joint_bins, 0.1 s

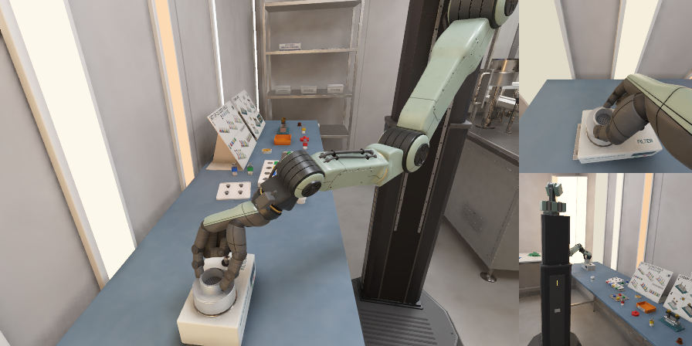R joints 44 32 70 -25 -62 79, 595 -566 132, 48 -16 -86, -31 -95 0, 27, tips 21 25 148, 20 88 150, 8 54 76, -14 51 68. Torso joints 758. Base. Camera 966 -376 532, -89 -21 -41, -21 98 -4

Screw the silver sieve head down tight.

121 132 119 109 120 159 26 128 127 129 128 128 128 128 128 128 128 128 128 128 128 128 128
